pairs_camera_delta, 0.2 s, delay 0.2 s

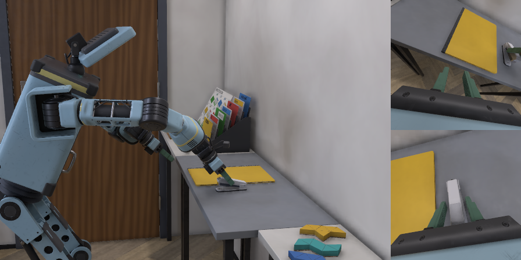R 137 203 1890, 61 73 31, 23 21 -95, 44. L -114 125 2082, 72 63 27, 29 9 -95, 34. Base. Camera 641, 1 -98 -21

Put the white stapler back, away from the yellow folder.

R: position x=-46 y=-35 z=-28 rotation rx=+0.0 ry=+0.1 rz=+0.1 | L: position x=+0 y=+0 z=+0 | base forward=+0 left=+0 turn_left=+0.0
